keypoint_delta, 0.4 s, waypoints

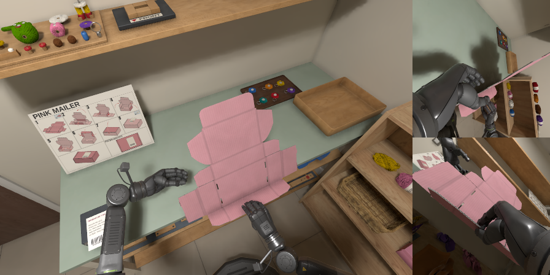R 124 833 256, -36 53 77, -36 -84 41, 0, tips 16 34 123, 21 47 125, 5 46 123, -12 47 122, -27 49 109. L -114 667 313, 100 4 -5, -2 -55 -83, 36, tips 15 -21 125, 21 -72 125, 4 -73 125, -12 -73 122, -27 -75 109. Base. Camera 1640, -4 80 60, 100 4 0

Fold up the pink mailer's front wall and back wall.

R499501501500500500500501500t501529487i496478488m500489492l500500500 L515500505500503504500497496t501500499i500500500m500501499r500500500l500500500 B500500500
